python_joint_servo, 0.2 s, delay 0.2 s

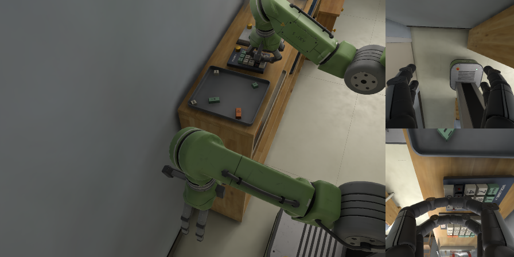R joints 8 -12 40 87 104 145 105, 450 -323 38, 1 -30 -95, 100 3 0, 0, tips 18 -8 128, 18 5 128, -18 6 128, -18 -6 128. L joints 7 -32 72 73 118 150 -159, 420 242 62, 0 0 -100, 0 -100 0, 126, tips 18 74 147, 18 -74 147, -18 -74 147, -18 74 147. Torso joints 758. Base. Camera 284 452 749, 31 -48 -82, -90 -43 -9
right.servo_j([0.135, -0.207, 0.701, 1.525, 1.807, 2.532, 1.834])
right.gripper.move(0.000)
right.move_thumb(0.018, -0.008, 0.128)
right.move_index(0.018, 0.005, 0.128)
right.move_middle(-0.018, 0.006, 0.128)
right.move_ring(-0.018, -0.006, 0.128)
left.servo_j([0.130, -0.559, 1.260, 1.278, 2.065, 2.615, -2.778])
left.gripper.move(0.126)
left.move_thumb(0.018, 0.074, 0.147)
left.move_index(0.018, -0.074, 0.147)
left.move_middle(-0.018, -0.074, 0.147)
left.move_ring(-0.018, 0.074, 0.147)
torso.move(0.758)
base.move(0.000, 0.000, 0.000)

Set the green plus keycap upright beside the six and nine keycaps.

right.servo_j([0.130, -0.210, 0.717, 1.520, 1.786, 2.547, 1.821])
right.gripper.move(0.003)
right.move_thumb(0.018, -0.010, 0.131)
right.move_index(0.018, 0.010, 0.131)
right.move_middle(-0.018, 0.010, 0.130)
right.move_ring(-0.018, -0.010, 0.130)
left.servo_j([0.130, -0.561, 1.259, 1.280, 2.065, 2.614, -2.777])
